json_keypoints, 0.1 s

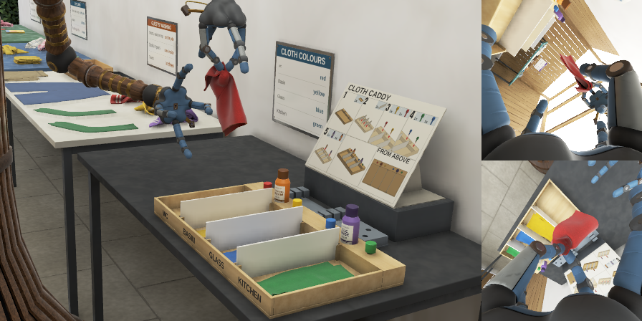R 652 -46 1257, 0 0 -100, 88 47 0, 1, tips 0 -4 175, 140 0 161, 1 16 178, -140 0 161. L 550 127 1084, 54 -84 0, 84 54 0, 100, tips 0 60 179, 138 0 162, 0 -59 179, -138 0 161. Base. Camera 757 -1816 1521, -2 96 -29, 100 3 3
{"right": {"points": [651.9, -46.5, 1376.9, 643.0, -51.0, 1256.9, 661.3, -41.2, 1257.0], "thumb": [0.0, -4.2, 175.2], "index": [140.0, -0.3, 160.9], "middle": [0.7, 16.2, 178.2], "ring": [-139.8, 0.0, 160.6]}, "left": {"points": [486.0, 228.6, 1083.9, 600.9, 159.5, 1084.0, 500.0, 95.3, 1083.7], "thumb": [0.0, 59.8, 178.9], "index": [138.0, 0.3, 161.6], "middle": [-0.1, -59.4, 178.7], "ring": [-138.4, -0.3, 161.4]}, "base": [0.0, 0.0, 0.000]}

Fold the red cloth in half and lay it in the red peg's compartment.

{"right": {"points": [652.2, -46.0, 1397.2, 643.6, -50.4, 1277.1, 661.3, -41.0, 1277.2], "thumb": [0.0, 3.4, 170.3], "index": [140.0, -0.3, 161.4], "middle": [0.0, 6.9, 173.3], "ring": [-139.8, 0.0, 161.0]}, "left": {"points": [486.2, 228.8, 1104.0, 600.9, 159.6, 1104.1, 500.2, 95.5, 1103.8], "thumb": [0.0, 59.3, 179.4], "index": [139.8, 0.3, 160.1], "middle": [-0.1, -59.3, 179.3], "ring": [-139.7, -0.3, 160.1]}, "base": [0.0, 0.1, 0.000]}
